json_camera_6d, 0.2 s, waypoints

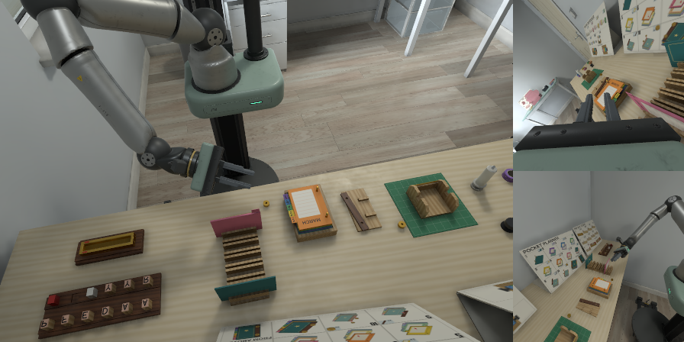R -21 19 700, 96 26 4, -26 96 2, 20. Base. Camera 717, -8 -62 -78
{"arm": {"position": [-0.021, 0.019, 0.700], "rotation": [0.036, 0.027, -0.999, -0.265, 0.964, 0.016], "gripper": 0.020}, "base": [0.000, 0.000, 0.000]}

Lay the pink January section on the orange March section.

{"arm": {"position": [-0.075, 0.053, 0.685], "rotation": [0.370, -0.293, -0.882, -0.106, 0.930, -0.353], "gripper": 0.020}, "base": [0.000, 0.000, 0.000]}
